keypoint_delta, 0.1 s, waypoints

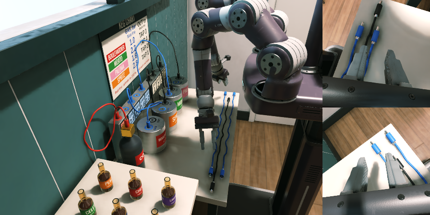R 317 628 1226, 39 81 43, 71 4 -71, 34. L 148 653 713, 0 81 -58, -98 11 15, 34. Base. Camera 740, -4 54 84, 100 7 0

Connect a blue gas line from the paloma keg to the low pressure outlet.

R507535489496490516506487526 L514518499485488490482486479 B500500500
